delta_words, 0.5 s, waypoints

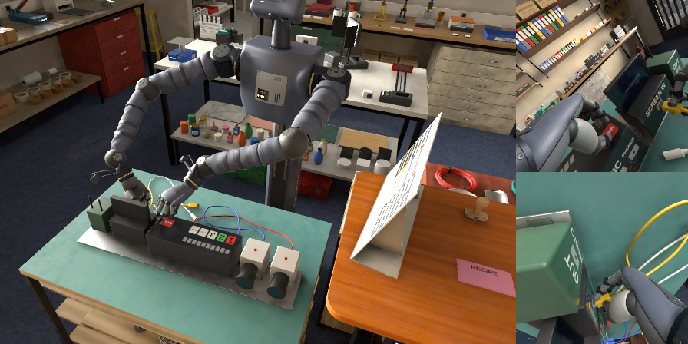R -398 929 954, 51 27 -82, 15 91 39, 0, tips 1 47 119, 23 50 123, 7 64 128, -10 43 56, -22 42 51. L -280 858 864, -26 94 -24, 70 35 62, 17, tips 15 -31 124, 24 -62 125, 6 -63 125, -10 -40 66, -21 -39 60. Base. Camera 979, 2 60 80, 100 -4 0

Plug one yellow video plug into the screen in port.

R left 1 up 2 near 12 tipaway 0t516521490i497490495m498476489r500500500l501500500 L down 2 near 1 tipaway 1t500500501i500500500m500499500r500501500l500500500 B500500500
